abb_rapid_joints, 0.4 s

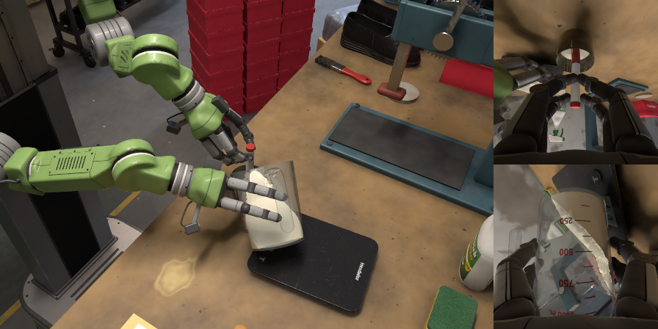R joints -21 -5 13 99 19 -41 -140, 620 31 108, 85 42 -31, -49 45 -75, 103, tips 18 -61 148, 18 58 147, -18 63 147, -18 -62 147. L joints -27 -34 73 79 117 111 96, 514 110 122, 56 23 -80, -38 92 0, 0, tips 18 8 146, 18 -5 146, -18 -15 147, -18 14 146. Torso joints 777. Camera 861 -443 752, -36 60 -71, 85 53 1
T_ROB_R: MoveAbsJ [-20.8,-5.0,13.0,98.7,19.5,-41.0,-140.2], vmax, fine, tool0;
T_ROB_R: g_MoveTo 103.0;
T_ROB_R: Set_thumb [18.5,-60.7,147.9];
T_ROB_R: Set_index [18.4,58.3,147.2];
T_ROB_R: Set_middle [-18.4,62.6,147.2];
T_ROB_R: Set_ring [-18.4,-62.1,146.8];
T_ROB_L: MoveAbsJ [-26.7,-34.2,72.7,78.9,116.7,110.6,96.3], vmax, fine, tool0;
T_ROB_L: g_MoveTo 0.0;
T_ROB_L: Set_thumb [18.4,8.3,145.8];
T_ROB_L: Set_index [18.4,-4.7,146.3];
T_ROB_L: Set_middle [-18.4,-14.7,146.6];
T_ROB_L: Set_ring [-18.4,14.4,146.5];
Set_torso [776.7];

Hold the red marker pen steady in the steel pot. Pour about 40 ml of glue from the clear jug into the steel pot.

T_ROB_R: MoveAbsJ [-20.8,-5.1,13.1,98.8,19.3,-41.0,-140.2], vmax, fine, tool0;
T_ROB_R: g_MoveTo 88.0;
T_ROB_R: Set_thumb [18.5,-27.8,147.1];
T_ROB_R: Set_index [18.4,6.3,140.2];
T_ROB_R: Set_middle [-18.4,6.6,143.1];
T_ROB_R: Set_ring [-18.4,-3.7,140.2];
T_ROB_L: g_MoveTo 0.5;
T_ROB_L: Set_thumb [18.4,5.2,144.7];
T_ROB_L: Set_index [18.4,-1.2,144.4];
T_ROB_L: Set_middle [-18.4,-8.6,144.7];
T_ROB_L: Set_ring [-18.4,8.4,144.6];
